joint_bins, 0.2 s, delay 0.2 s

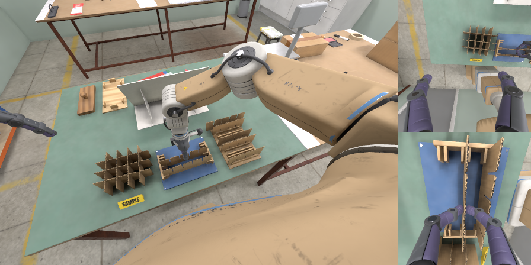R joints 82 0 -119 70 -60 5 -12, 385 -99 73, -5 0 -100, -100 9 5, 0, tips 0 -9 145, 0 8 146. L joints 141 26 -126 101 -72 41 -113, 384 257 415, 0 0 -100, 0 -100 0, 126, tips 0 75 146, 0 -74 147. Torso joints 599. Base. Head -25 55. Camera 83 -29 677, 52 -24 -82, -42 -91 0

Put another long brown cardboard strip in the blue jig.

128 128 128 128 128 128 128 22 128 127 128 128 129 128 128 128 128 128 128 128 128 255 128 128 128 128 128 128 128 128 128 128 128 128
